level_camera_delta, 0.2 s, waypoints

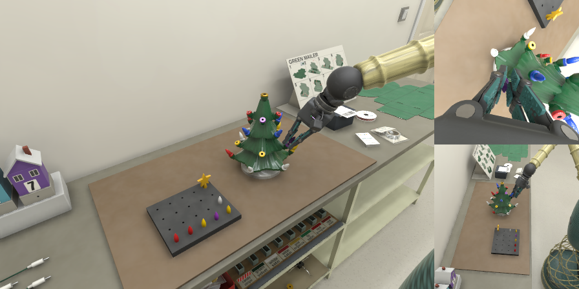R 216 449 701, -44 87 22, -69 -49 53, 11. Base. Camera 1466, -3 54 84, 100 5 0

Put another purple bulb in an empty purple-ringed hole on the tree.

R498505501500500500489 B500500500
